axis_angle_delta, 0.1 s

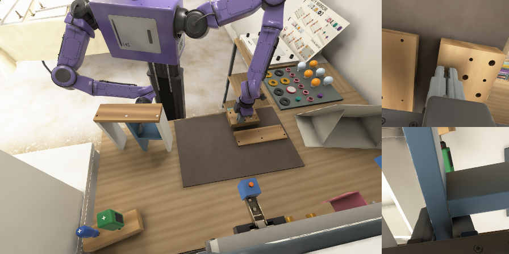R 451 66 170, 99 15 1, -15 99 7, 20. L 222 503 54, 0 0 -100, -93 -36 0, 6. Base. Camera 806 388 799, -54 -13 -83, -21 98 -2

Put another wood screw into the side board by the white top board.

right position: -0.1 0.4 -1.9; rotation: -0.99 -0.15 0.02 4.8; gripper: 0.0
left position: -0.1 0.0 0.0; gripper: 0.0
base: 0.0 0.0 0.0
